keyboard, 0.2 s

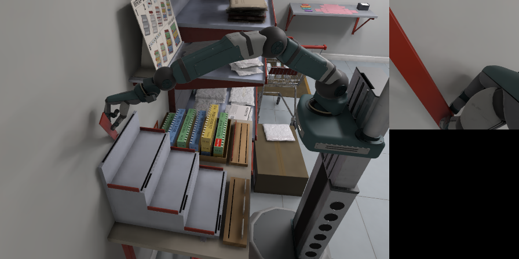R -279 526 689, -38 84 -39, -93 -33 18, 0, tips 15 37 125, 17 52 126, 6 44 68. Base. Camera 1845, 0 62 78, 100 1 0

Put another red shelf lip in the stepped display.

> d2 w9 i1
